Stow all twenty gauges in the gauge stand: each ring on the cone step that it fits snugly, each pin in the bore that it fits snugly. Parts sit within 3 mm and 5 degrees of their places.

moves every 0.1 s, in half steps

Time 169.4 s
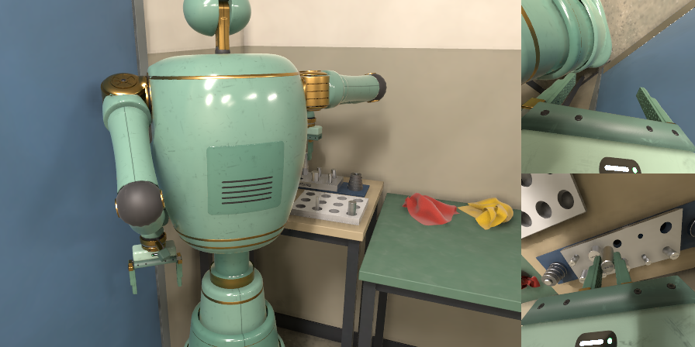C519 R541622658499600499411499546021e586547607 L422672513500600498404499472110e438583452

R478544524
R494542508
R500534500
R499522496
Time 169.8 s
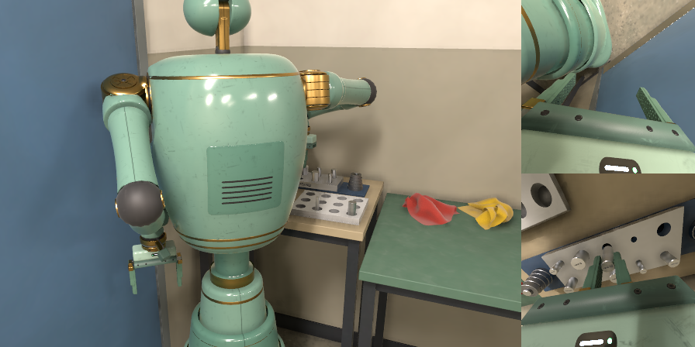C519 R538631661499600500411499546021e581551611 L422672513500600498404499472110e438583452

R501512496
hold
hold
hold
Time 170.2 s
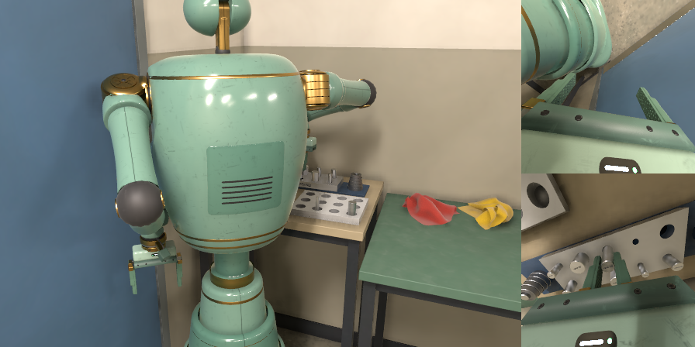C519 R538633661499600500411499546021e581552611 L422672513500600498404499472110e438583452

hold
R502498499
R504500499
R504504499
R502506499
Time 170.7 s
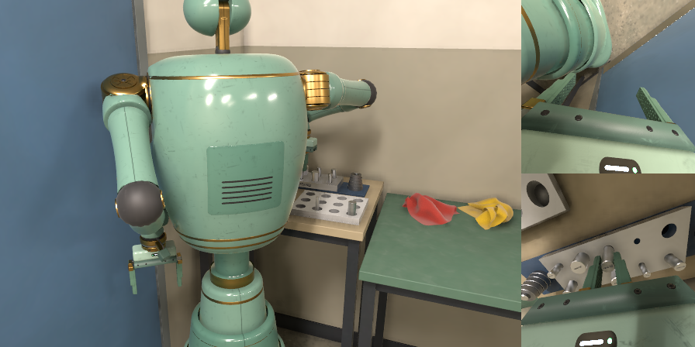C519 R539634661499600500411499546021e581552611 L422672513500600498404499472110e438583452

R500504500
R500504500
R499506498
R499506498
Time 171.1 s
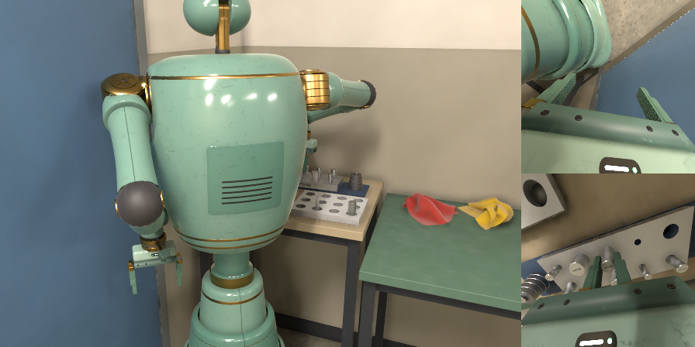C519 R539635661499600500411499546021e581553611 L422672513500600498404499472110e438583452

R500506500
R500508500
R500510500
R503510501
